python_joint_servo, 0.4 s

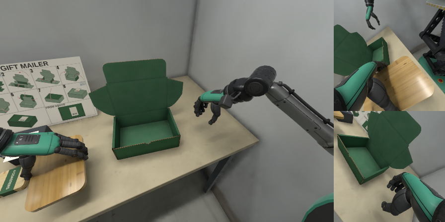R joints 23 58 -12 128 62 -79 11, 436 -220 153, -1 -1 -100, 87 49 -1, 41, tips 15 19 124, 21 75 125, 4 74 125, -13 76 122, -27 78 109. L joints -1 53 12 124 89 -91 -42, 344 264 116, -6 0 -100, -31 95 2, 96, tips 15 24 117, 21 -116 119, 4 -116 120, -13 -116 117, -28 -106 101. Torso joints 293. Base. Head -10 38. Camera 118 -14 504, 72 -14 -68, -17 -99 1
right.servo_j([0.397, 1.007, -0.212, 2.228, 1.084, -1.382, 0.200])
right.gripper.move(0.041)
right.move_thumb(0.015, 0.019, 0.124)
right.move_index(0.021, 0.075, 0.125)
right.move_middle(0.004, 0.074, 0.125)
right.move_ring(-0.013, 0.076, 0.122)
right.move_little(-0.027, 0.078, 0.109)
left.servo_j([-0.012, 0.926, 0.217, 2.171, 1.557, -1.593, -0.735])
left.gripper.move(0.096)
left.move_thumb(0.015, 0.024, 0.117)
left.move_index(0.021, -0.116, 0.119)
left.move_middle(0.004, -0.116, 0.120)
left.move_ring(-0.013, -0.116, 0.117)
left.move_little(-0.028, -0.106, 0.101)
torso.move(0.293)
base.move(0.000, 0.000, 0.000)
head.move(-0.173, 0.669)

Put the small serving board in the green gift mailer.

right.servo_j([0.396, 1.007, -0.211, 2.228, 1.085, -1.381, 0.199])
right.move_thumb(0.015, 0.019, 0.125)
right.move_index(0.021, 0.074, 0.125)
right.move_ring(-0.013, 0.075, 0.122)
left.servo_j([0.128, 0.887, 0.002, 2.265, 1.301, -1.450, -0.300])
left.move_thumb(0.011, 0.002, 0.123)
left.move_index(0.021, -0.101, 0.124)
left.move_middle(0.004, -0.106, 0.122)
left.move_ring(-0.013, -0.107, 0.120)
head.move(-0.175, 0.669)
